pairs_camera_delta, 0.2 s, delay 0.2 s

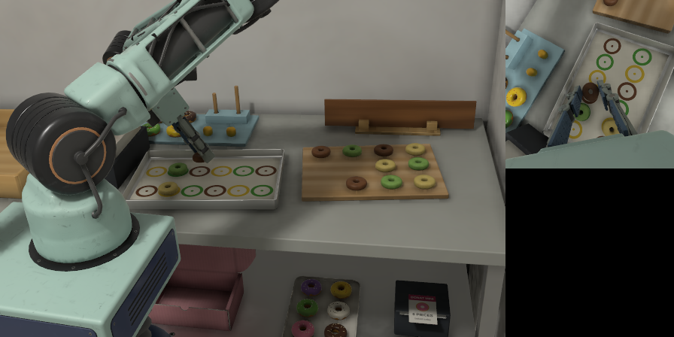R -115 -43 1332, 46 62 63, 53 38 -76, 38. Camera 664, -8 -87 -49

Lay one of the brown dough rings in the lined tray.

position x=-10 y=+8 z=+9 rotation rx=+0.2 ry=-0.3 rz=+0.1 grip=-1
